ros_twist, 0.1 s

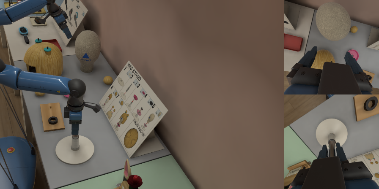R 465 -303 888, -1 0 -100, 3 100 0, 30. L 432 333 1032, 40 14 -91, 32 -95 0, 94. Base. Camera 423 -1249 1826, 25 76 -60, 97 -20 15

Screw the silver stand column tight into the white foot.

right_twist: {linear: {x: 0.000, y: 0.000, z: 0.000}, angular: {x: 0.00, y: 0.00, z: 0.17}}
right_gripper: {position: 0.030}
left_twist: {linear: {x: 0.000, y: 0.000, z: 0.000}, angular: {x: 0.00, y: 0.00, z: 0.00}}
left_gripper: {position: 0.094}
cmd_vel: {linear: {x: 0.000, y: 0.000}, angular: {z: 0.00}}
